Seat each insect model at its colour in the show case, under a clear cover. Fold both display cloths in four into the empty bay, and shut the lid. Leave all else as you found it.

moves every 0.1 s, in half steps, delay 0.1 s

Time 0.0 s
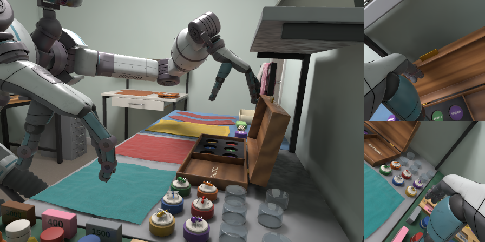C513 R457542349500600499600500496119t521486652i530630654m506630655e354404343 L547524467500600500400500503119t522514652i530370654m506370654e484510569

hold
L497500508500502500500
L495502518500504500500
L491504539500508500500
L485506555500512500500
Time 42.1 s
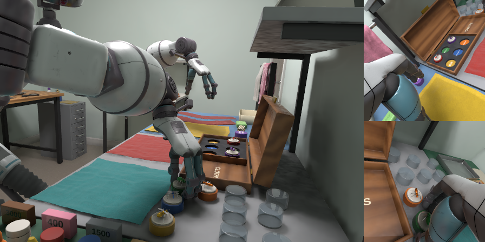C513 R507572397500600500550500413059t521518653i530598655m505598654e446495320 L522532556500600501425500566119t522514652i530370654m506370654e413508633

Rt500504500i500495500m500495500
Rt500504500i500495500m500495500
Ri500495500m500495500
Rt500499500i500495500m500495500
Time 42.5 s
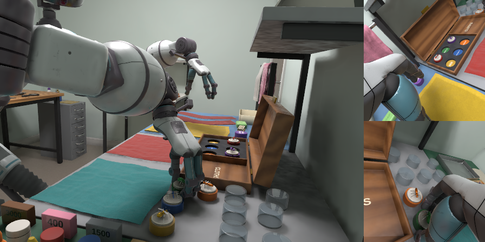C513 R507572397500600500550500413046t521524653i530591655m506591654e446495320 L522532556500600501425500566119t522514652i530370654m506370654e413508633

Rt500502500i500499500m501500500
Rt501507499i500497499m500500499
Rt501513498i500495499m500499499
Rt501512498i500493499m500497499
Rt501512498i500492498m500496499
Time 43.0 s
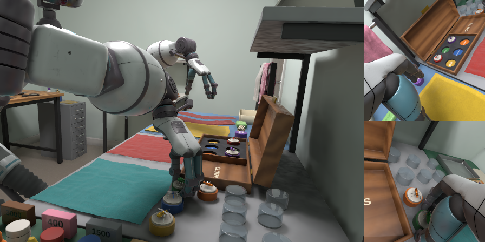C513 R507572397500600500550500413043t521526653i530590655m506590654e446495320 L522532556500600501425500566119t522514652i530370654m506370654e413508633

Rm500495499
hold
hold
R500486500
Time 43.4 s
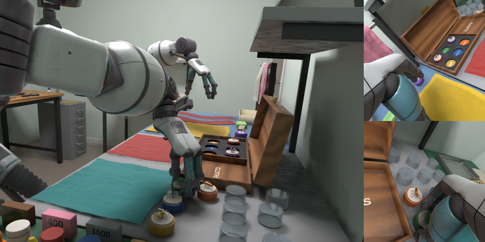C513 R507572397500600500550500413042t522526653i530589654m505589654e446495320 L522532556500600501425500566119t522514652i530370654m506370654e413508633

R500470500
R502448501
R503436507500498500500e497472498
R513438520500488500500e504466505
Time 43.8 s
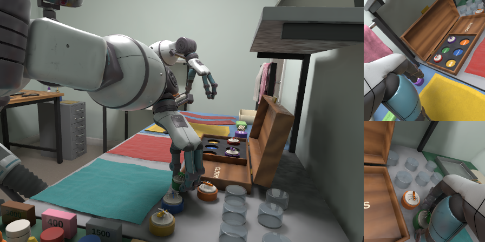C513 R507567397500600500550500413042t522526653i530589654m505589654e445493319 L522532556500600501425500566119t522514652i530370654m506370654e413508633

R523450537500476500500e513468513
R527466547500470500500
R527482547500468500500
R525492545500468500500
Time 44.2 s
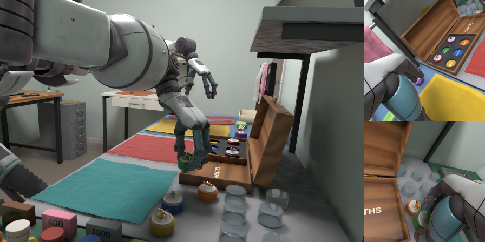C513 R511556403500600500561500421042t522526653i530589654m505589654e447487322 L522532556500600501425500566119t522514652i530370654m506370654e413507633

R526498544502468501500
R526500544502470501500
R526500544501470498500e514492514
R526500544501470498500
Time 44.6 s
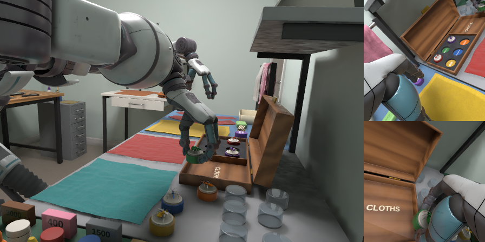C513 R516555412499600500577500436042t522526653i530589654m505589654e451487325 L522532556500600501425500567119t522514652i530370654m506370654e413507633

R526498544501470498500
R525502543500470500500
R526500544501468498500
R526500544503468499500
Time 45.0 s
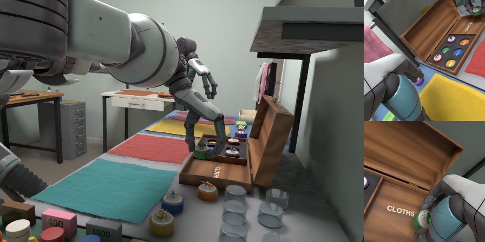C513 R521555421500600499589500454042t522526653i530589654m505589654e454486328 L522532556500600501425500566119t522514652i530370654m506370654e413507633

R525498543503470499500e511494512
R525498543501470498500
R526500544501470498500
R525500545503470499500
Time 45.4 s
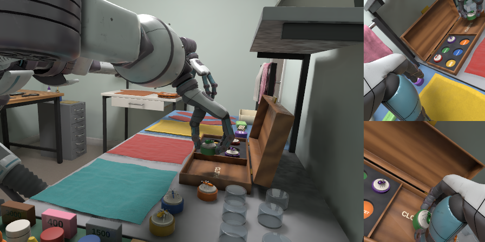C513 R526555430500600499596500474042t522526653i530589654m505589654e457485331 L522532556500600501425500567119t522514652i530370654m506370654e413507633

R526500544502470501500
R526498544500468500500
R526500544501468498500e515498517
R526500544501470498500
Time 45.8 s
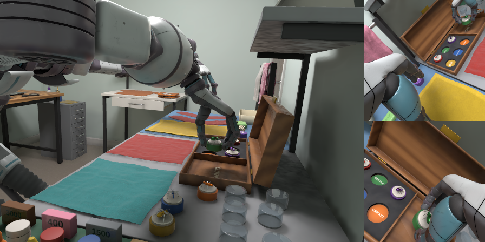C513 R531555439499600499600501495042t522526653i530589654m505589654e460486334 L522532556500600501425500566119t522514652i530370654m506370654e413507633

R525500543503470499500
R526498544503470499500
R525500543503470499500
R526500544500470500500e519496525
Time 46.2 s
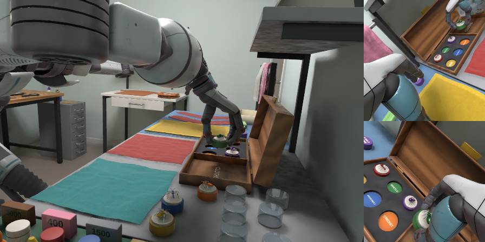C513 R537555448500600500599500516042t522526653i530589654m505589654e464487338 L522532556500600501425500566119t522514652i530370654m506370654e413508633

R526500544500470500500
R526498544501470498500
R526500544503470499500
R526500544503468499500
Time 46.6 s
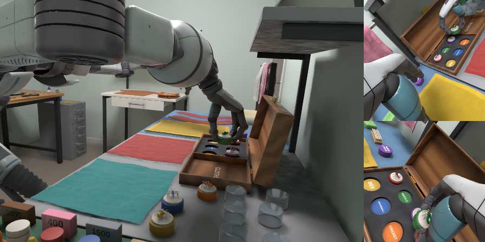C513 R542555457500600499593501537042t522526653i530589654m505589654e468487343 L522532556500600501425500566119t522514652i530370654m506370654e413507633

R526500544500468500500
R526504544501470498500e523502534
R527508547501474498500
R528524548500478500500
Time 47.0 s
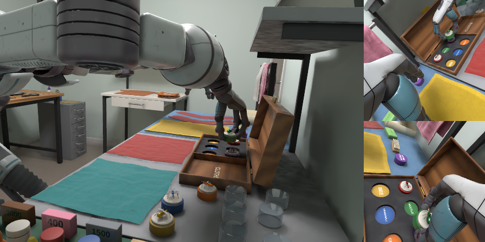C513 R547556466500600499583500556042t522526653i530589654m505589654e472488350 L522532556500600501425500566119t522514652i530370654m506370654e413507633

R529536550500482500500
R526536541502488501500
R517528528503492499500
R508512513501496498500
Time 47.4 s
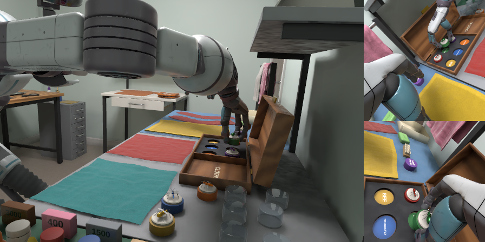C513 R552562476499600499575501567042t522526653i530589654m505589654e478492359 L522532556500600501425499566119t522514652i530370654m506370654e413507633

hold
hold
hold
hold
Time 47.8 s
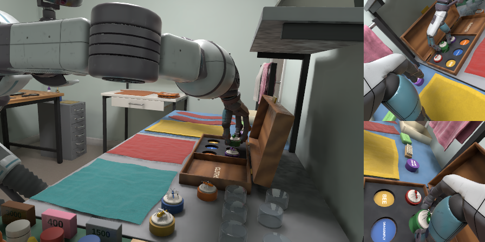C513 R553563477500600500573500568042t522526653i530589654m505589654e479493360 L522532556500600501425500566119t522514652i530370654m506370654e413507633

R502506501
R502510501
R501514503e502502504
R501514503e502500504
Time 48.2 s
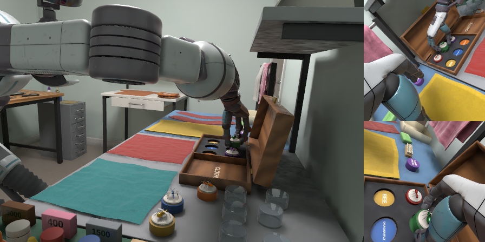C513 R554564477500600500573500568042t522526653i530589654m505589654e479494360 L522532556500600501425500566119t522514652i530370654m506370654e413507633

R501514503
R500514500
R500514500
R500512500
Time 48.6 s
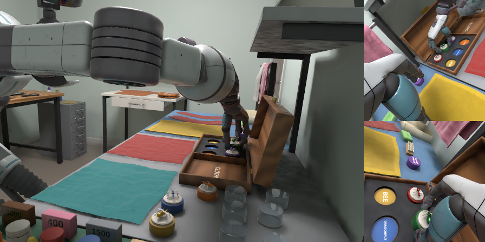C513 R554568478500600500573500568042t522526653i530589654m505589654e479495361 L522532556500600501425500566119t522514652i530370654m506370654e413508633

R500508500
R500506500
hold
hold
hold
